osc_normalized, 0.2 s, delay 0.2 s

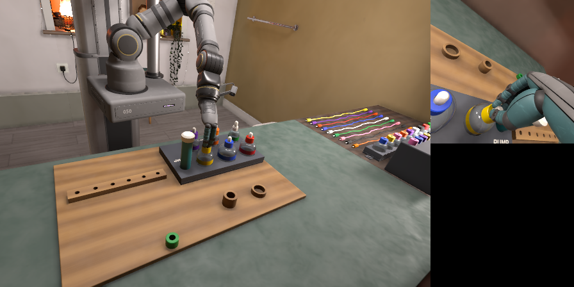R 481 72 839, 1 0 -100, 83 -56 1, 3, tips 14 30 103, 18 45 104, 3 47 104. Base. Camera 919 -292 1177, -64 57 -51, 60 79 13

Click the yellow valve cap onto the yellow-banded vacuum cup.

[0.000, 0.000, 0.000, 0.000, 0.000, 0.000, 1.00, 0.000, 0.000, 0.000, 0.000, 0.000, 0.000, 0.000, 0.000, 0.000, 0.000, 0.000, 0.000]
